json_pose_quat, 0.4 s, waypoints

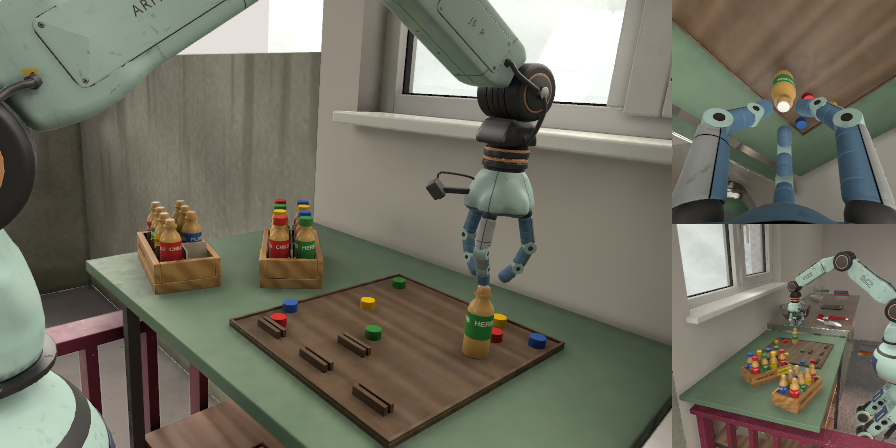R 557 -175 142, 0 1 -100, 98 18 0, 30, tips 0 -23 147, 21 11 147, -20 12 147. Base. Camera -105 -475 382, 71 65 -26, 68 -73 6
{"arm": {"position": [0.557, -0.175, 0.142], "rotation": [0.002, -0.640, -0.768, -0.002], "gripper": 0.030, "thumb": [0.000, -0.023, 0.147], "index": [0.021, 0.011, 0.147], "middle": [-0.020, 0.012, 0.147]}, "base": [0.000, 0.000, 0.000]}

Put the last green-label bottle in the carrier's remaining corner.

{"arm": {"position": [0.556, -0.176, 0.129], "rotation": [0.000, -0.640, -0.768, -0.002], "gripper": 0.019, "thumb": [0.000, -0.017, 0.147], "index": [0.016, 0.008, 0.147], "middle": [-0.015, 0.008, 0.147]}}
